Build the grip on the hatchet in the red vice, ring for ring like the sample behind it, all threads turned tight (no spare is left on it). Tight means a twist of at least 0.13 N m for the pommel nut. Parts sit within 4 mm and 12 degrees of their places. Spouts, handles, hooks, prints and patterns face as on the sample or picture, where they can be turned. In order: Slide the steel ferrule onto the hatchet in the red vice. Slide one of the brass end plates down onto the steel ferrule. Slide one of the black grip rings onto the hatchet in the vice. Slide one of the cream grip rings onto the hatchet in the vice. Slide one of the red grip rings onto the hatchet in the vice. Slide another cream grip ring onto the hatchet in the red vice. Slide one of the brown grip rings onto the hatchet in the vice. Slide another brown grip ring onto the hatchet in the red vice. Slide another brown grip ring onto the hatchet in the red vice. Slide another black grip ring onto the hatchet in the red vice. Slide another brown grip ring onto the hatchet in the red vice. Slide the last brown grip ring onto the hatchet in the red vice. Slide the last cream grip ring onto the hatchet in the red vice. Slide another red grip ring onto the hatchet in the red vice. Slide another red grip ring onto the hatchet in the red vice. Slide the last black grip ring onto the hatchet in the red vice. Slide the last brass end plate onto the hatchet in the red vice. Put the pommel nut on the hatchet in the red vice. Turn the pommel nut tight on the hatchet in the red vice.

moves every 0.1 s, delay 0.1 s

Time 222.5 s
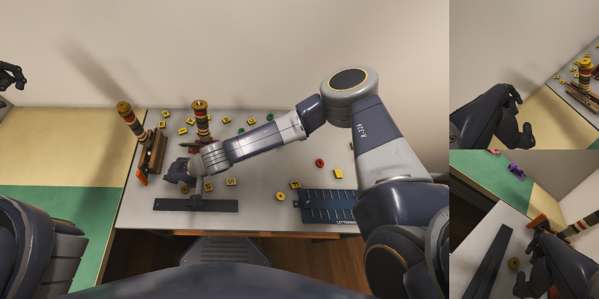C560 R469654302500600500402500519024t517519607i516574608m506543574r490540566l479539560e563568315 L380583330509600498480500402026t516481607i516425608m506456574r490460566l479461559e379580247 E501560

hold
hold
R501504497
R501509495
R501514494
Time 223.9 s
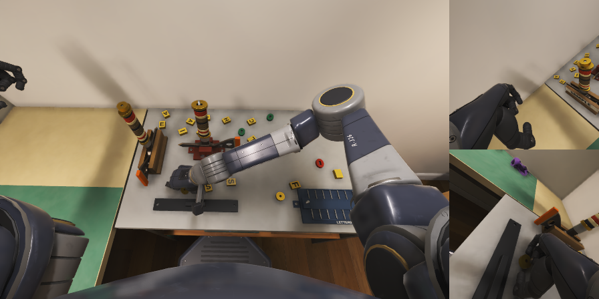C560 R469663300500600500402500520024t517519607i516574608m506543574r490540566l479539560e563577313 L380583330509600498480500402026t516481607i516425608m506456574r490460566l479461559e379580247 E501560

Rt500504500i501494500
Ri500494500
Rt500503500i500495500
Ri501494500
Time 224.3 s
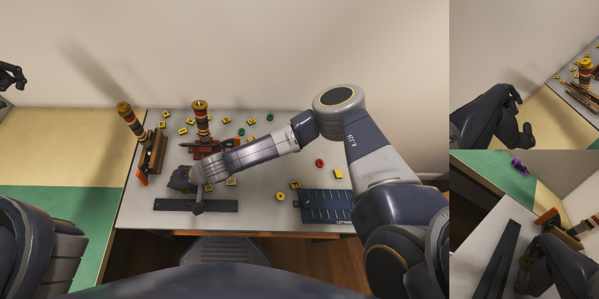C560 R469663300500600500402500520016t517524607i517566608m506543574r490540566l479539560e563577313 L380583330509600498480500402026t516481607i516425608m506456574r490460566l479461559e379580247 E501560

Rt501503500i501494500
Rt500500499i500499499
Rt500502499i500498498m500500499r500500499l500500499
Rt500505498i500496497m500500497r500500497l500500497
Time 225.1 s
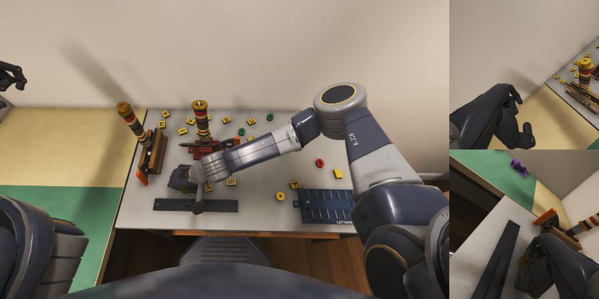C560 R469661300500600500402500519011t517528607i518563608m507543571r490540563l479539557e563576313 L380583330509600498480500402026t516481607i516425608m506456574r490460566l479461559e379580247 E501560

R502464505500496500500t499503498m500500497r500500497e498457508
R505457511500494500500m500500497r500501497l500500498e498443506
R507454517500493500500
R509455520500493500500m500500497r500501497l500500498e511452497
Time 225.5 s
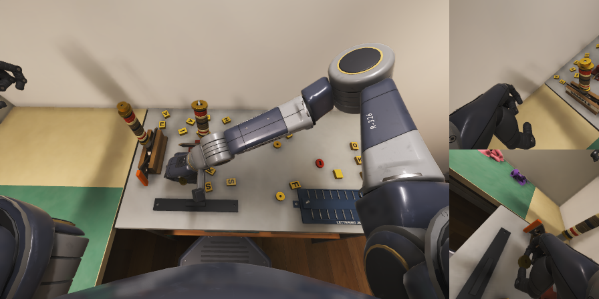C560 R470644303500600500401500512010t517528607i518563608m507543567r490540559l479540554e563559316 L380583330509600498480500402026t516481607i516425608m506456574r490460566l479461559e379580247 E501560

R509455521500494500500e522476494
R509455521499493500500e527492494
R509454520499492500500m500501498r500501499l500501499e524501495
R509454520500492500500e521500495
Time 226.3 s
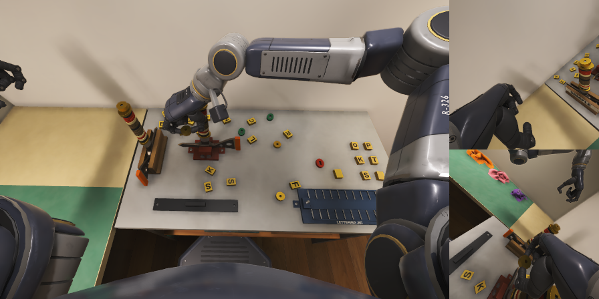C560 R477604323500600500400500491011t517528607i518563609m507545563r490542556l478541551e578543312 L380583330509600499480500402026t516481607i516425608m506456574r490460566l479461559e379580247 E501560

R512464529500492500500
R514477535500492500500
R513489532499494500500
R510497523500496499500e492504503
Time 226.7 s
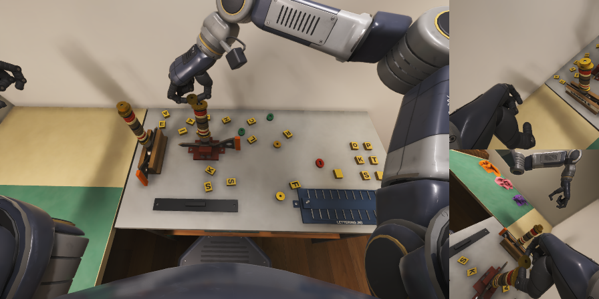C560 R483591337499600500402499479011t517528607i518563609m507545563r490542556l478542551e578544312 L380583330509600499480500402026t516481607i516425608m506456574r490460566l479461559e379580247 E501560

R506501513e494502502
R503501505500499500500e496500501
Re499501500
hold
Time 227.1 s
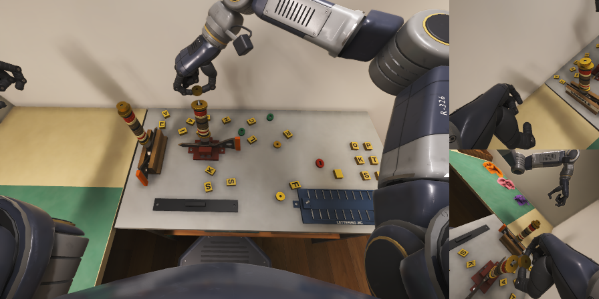C560 R485591342500600500403500476011t517528607i518563609m507545563r490542556l478542551e575545313 L380583330509600499480500402026t516481607i516425608m506456574r490460566l479461559e379580247 E501560

hold
hold
R502501495
R502503492
R502504493
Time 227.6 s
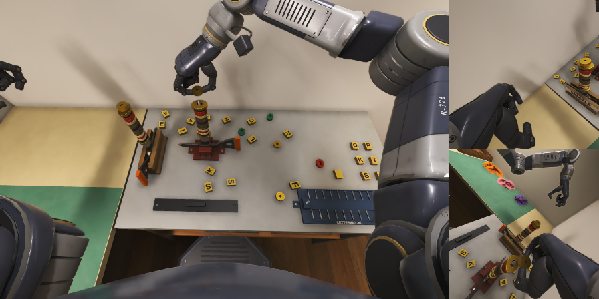C560 R485591342500600500403500476011t517528607i518563609m507545563r490542556l478542551e576545312 L380583330509600498480500402026t516481607i516425608m506456574r490460566l479461559e379580247 E501560

R502503495
R502503496
R501504498
R501504499
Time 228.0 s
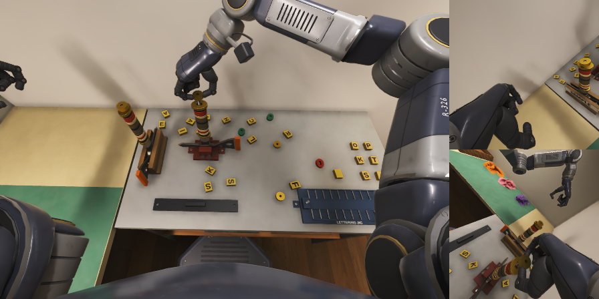C560 R485593340500600500403500476011t517528607i518563609m507545563r490542556l478542551e577546312 L380583330509600498480500402026t516481607i516425608m506456574r490460566l479461559e379580247 E501560

R501503499
R501503498
R501503498
R501503499
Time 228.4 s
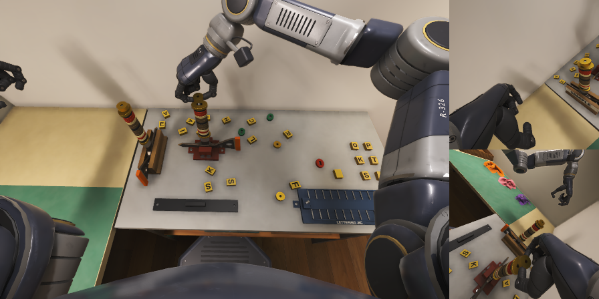C560 R485595339500600500403500476011t517528607i518563609m507545563r490542556l478542551e577547312 L380583330509600498480500402026t516481607i516425608m506456574r490460566l479461559e379580247 E501560

R501503499
R501503499
R501502499
hold
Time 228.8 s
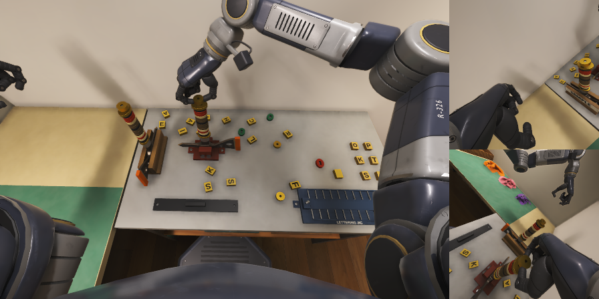C560 R485597339500600500403500476011t517528607i518563609m507545563r490542556l478542551e577548312 L380583330509600498480500402026t516481607i516425608m506456574r490460566l479461559e379580247 E501560

hold
hold
R501500498t500504498i502491496e499506501
Rt500505497i502490495r500501500e498518502
Re497527503
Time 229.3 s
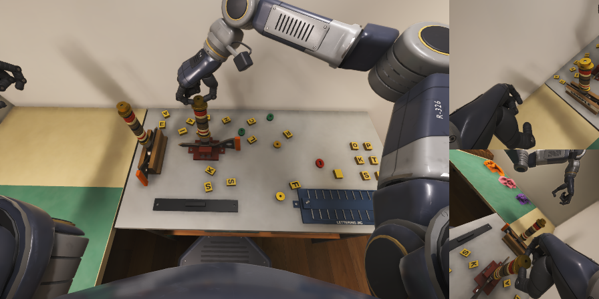C560 R485597340500600500403500476011t517528607i518563608m507545563r490542556l478542551e577549312 L380583330509600498480500402026t516481607i516425608m506456574r490460566l479461559e379580247 E501560

Re494531502
Re492532501
Re490531500
Re487531499
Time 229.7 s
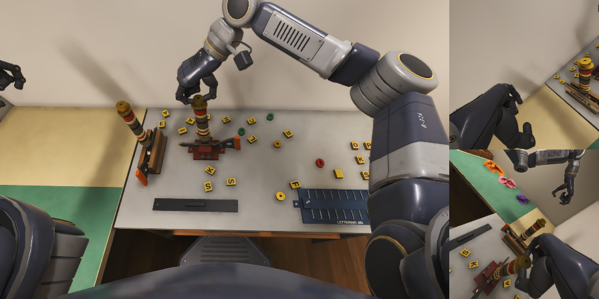C560 R485597339500600500403500476011t517529606i518563608m507545563r490543556l478542551e576562313 L380582330509600498480500402026t516481607i516425608m506456574r490460566l479461559e379580247 E501560

Re486530498
R501500498500503500500e489525497
R501500498500511500500e498515497
R502500499501522499500
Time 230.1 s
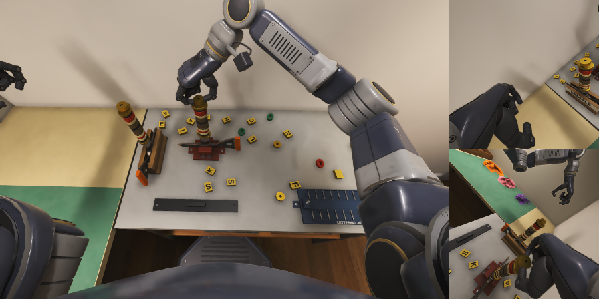C560 R485597339500600499402499478011t517529606i518563608m507545563r490543556l478542551e571575312 L380583330509600498480500402026t516481607i516425608m506456574r490460566l479461559e379580247 E501560

R502500499501533499500
R502500499500540500500
R502500499500542501500
R502500499501539500500e506494500
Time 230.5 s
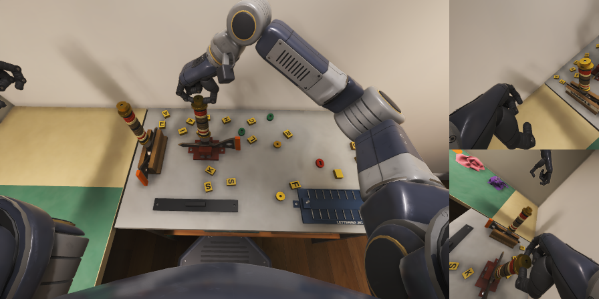C560 R485597340500600500403500524011t516529606i518563608m507545563r490543556l478542551e577577310 L380583330509600499480500402026t516481607i516425608m506456574r490460566l479461559e379580247 E501560

R502499499500531500500
R501499499500521500500
R501500499500511500500
hold
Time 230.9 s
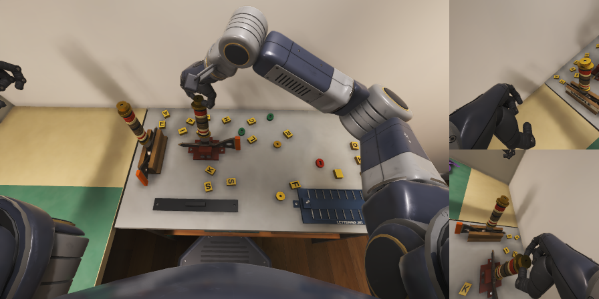C560 R486597340500600500424500565011t517529606i518563608m507545563r490543556l478542551e578575310 L380583330509600498480500402026t516481607i516425608m506456574r490460566l479461559e379580247 E501560

hold
R501499499500508500500
R501500499500519500500
R501500498500530500500e486491506
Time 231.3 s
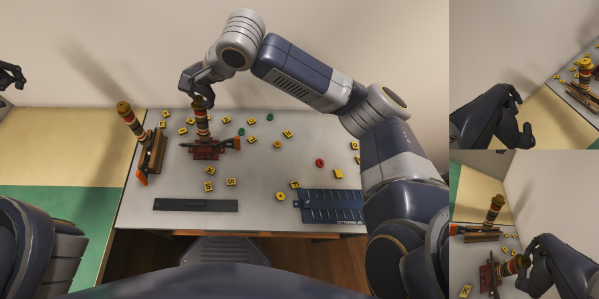C560 R486597340500600500430500571011t517529606i518563608m507545563r490543556l478542551e577575311 L380582330509600498480500402026t516481607i516425608m506456574r490460566l479461559e379580247 E501560

R502500498500539500500
R502500499500542500500
R502500499500541500500e464492507
R501500499500534500500
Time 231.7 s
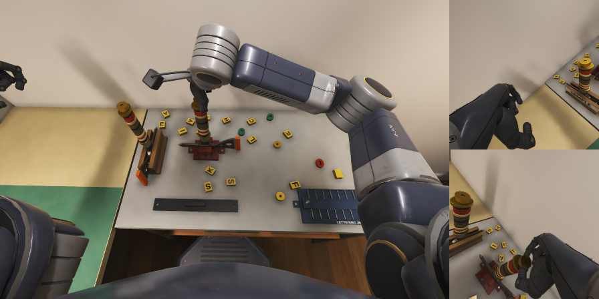C560 R486597340500600500476500597011t517529606i518563608m507545563r490543556l478542551e568572314 L380583330509600498480500402026t516481607i516425608m506456574r490460566l479461559e379580247 E501560

R501500499500525500500e478488504
R501499499500513500500
hold
hold
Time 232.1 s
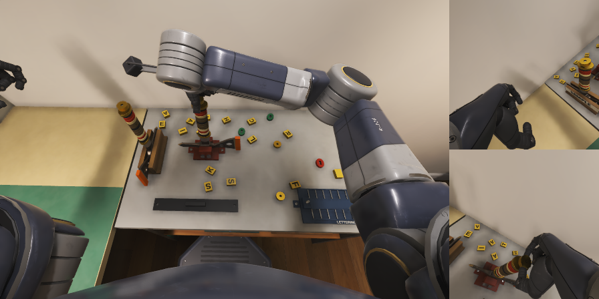C560 R486597339500600500514500599010t517529606i518563608m507545563r490543556l478542551e558567315 L380583330509600499480500402026t516481607i516425608m506456574r490460566l479461559e379580247 E501560

R502499499500499500500t500503499i501493497
R502499498500496500500t500501499i500497499e506491501
R501499498500487500500t500499500i500501500e516486501
R501499499500477500500t500498500i500502500
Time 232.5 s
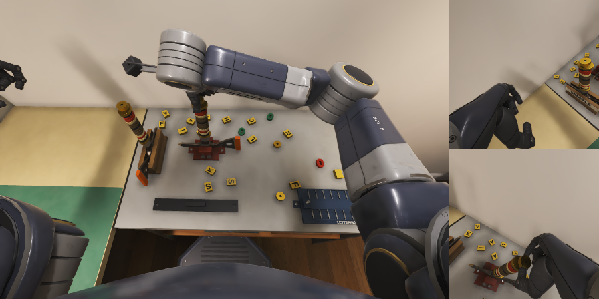C560 R486597339500600500511500599011t517528607i518564608m507545563r490543556l478542551e559566316 L380582330509600498480500402026t516481607i516425608m506456574r490460566l479461559e379580247 E501560

R502500499500465500500t499496501i500503500
R502500499500454500500t499495501i500503499
R501499500500450500500t499494500i499506499m500499505r500498503l500499504
R500499500500450500500t500498499i499506499m500498507r500497504l500499503
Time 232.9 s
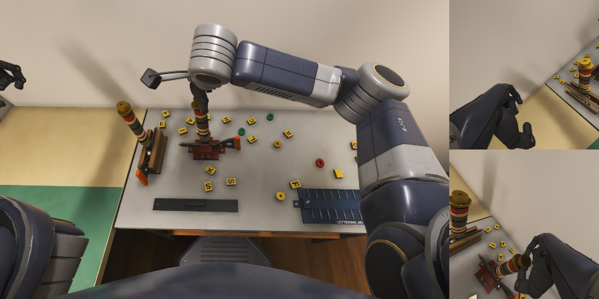C560 R486597339501600500462500592017t516524608i517568608m507545563r490543556l478542551e573567313 L380582330509600499480500402026t516481607i516425608m506456574r490460566l479461559e379580247 E501560

R499499500500450501500i499504500m500499508r500499504l501498506
R499499500500451501500i500501500m500500506r500499506l500500503
R500500500500452500500i500499500m500500505l500501503
R500500499500452500500r500499505l500500502
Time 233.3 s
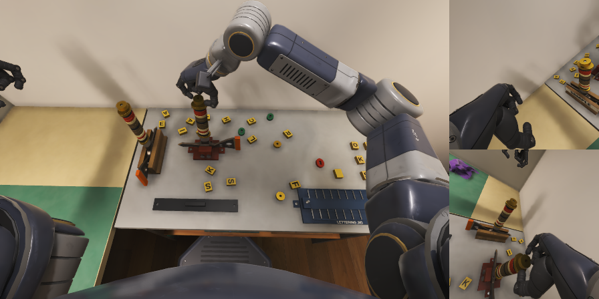C560 R486596340500600500409500541021t516522607i516573608m507544571r490541561l478540556e580572310 L380582330509600499480500402026t516481607i516425608m506456574r490460566l479461559e379580247 E501560

R500500498500450501500i500499500r500500502e476497507
R500500498500449501500r500500502
R500499498501449500500l501500501e462480511
R500499498501450500500l501500501
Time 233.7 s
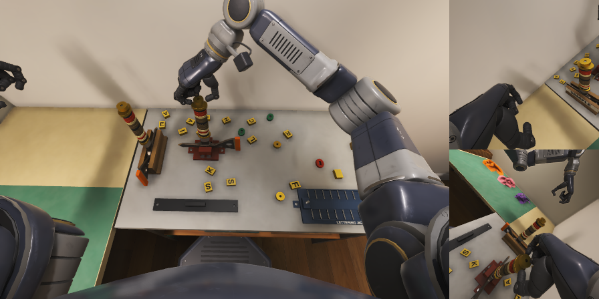C560 R485597340500600499405500468020t516522607i517572608m507543574r490540566l478540558e570572313 L380583330509600499480500402026t516481607i516425608m506456574r490460566l479461559e379580247 E501560

R500498499500458501500
R500499498500469501500l500499501
R502499498501482500500
hold
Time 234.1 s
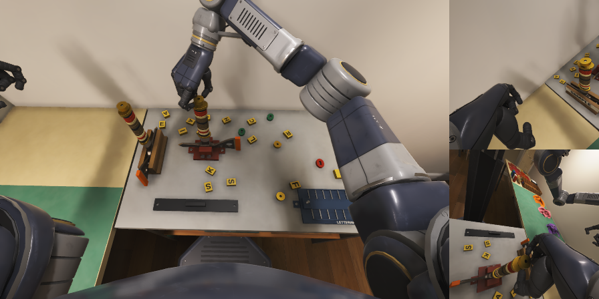C560 R485597339499600500442499418020t516523607i517572608m507543574r490540566l479540559e553565316 L380583330509600498480500402026t516481607i516425608m506456574r490460566l479461559e379580247 E501560

R502500499
hold
hold
hold
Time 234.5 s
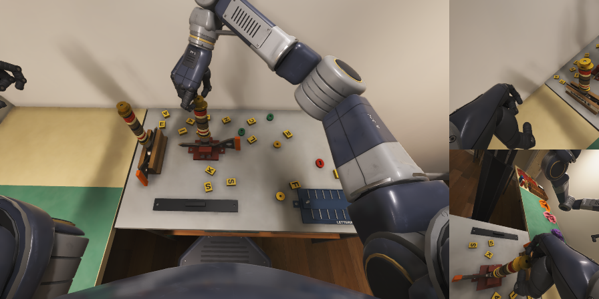C560 R485597339500600500447500415020t516523607i517572608m507543574r490540566l478539560e551564316 L380583330509600499480500402026t516481607i516425608m506456574r490460566l479461559e379580247 E501560

Rt501505500i501495500
hold
Ri501495500
Ri500495500
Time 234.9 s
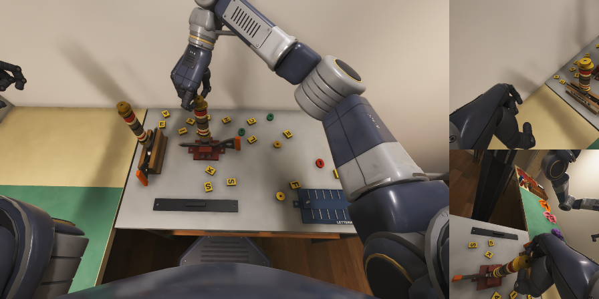C560 R485597339500600500447500415015t517526607i517568608m507543574r490540566l478539560e551564316 L380583330509600498480500402026t516481607i516425608m506456574r490460566l479461559e379580247 E501560

Rt500499500i499500500
Rt500499499i500498499m500500499r500500499l501500499
Rt500503498i501495497m500500497r500500497l501500497
Rt500506498i501493497
R501499499500504500500t500505498m500500497r500500497
R502499500500514500500t500506498i501492497m500500497r500500497l501501497
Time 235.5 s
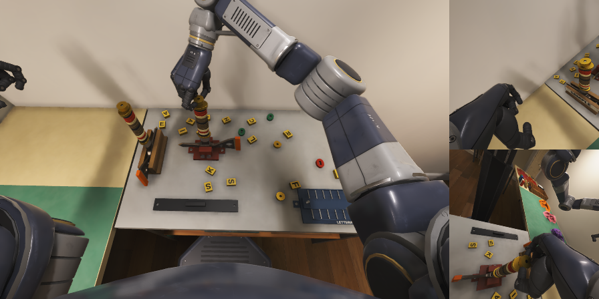C560 R485597339500600500446500416012t517528606i518565607m507543571r490540564l479539557e552564316 L380583330509600498480500402026t516481607i516425608m506456574r490460566l479461559e379580247 E501560

R502499500500527500500m500500497e528508499
R503500500500540500500t501507498m500500497r500500497
R503500500500549500500t501506498i501492497m500500497r500500497l500500498
R503499500500553501500m500500497l500500498e544512490
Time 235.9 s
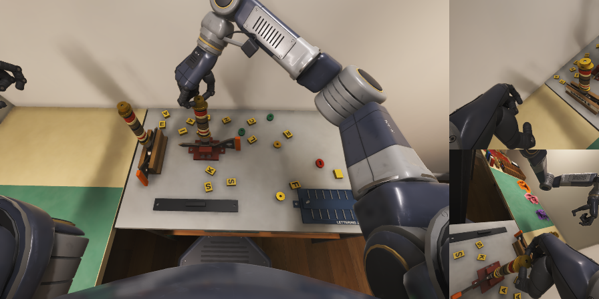C560 R485597340501600500414501450010t517529606i518565607m507543568r490540561l479540554e563568315 L380583330509600499480500402026t516481607i516425608m506456574r490460566l479461559e379580247 E501560

R503499500500553501500m500500497r500501497l500500498
R503500499500550501500
R503500499500548500500m500501498l500501499
R503500499500548500500
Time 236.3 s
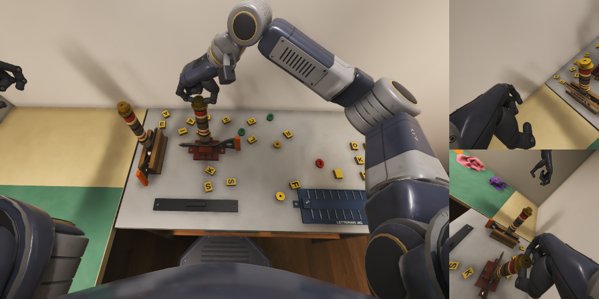C560 R486597340500600500403500524010t517529606i518565607m507544564r490541558l479540552e579572311 L380583330509600498480500402026t516481607i516425608m506456574r490460566l479461559e379580247 E501560

R503500499501549500500r500501499l500501499
R502499498501549500500
R502500498500550500500
R502500498500551500500m500501499r499501499l500501500
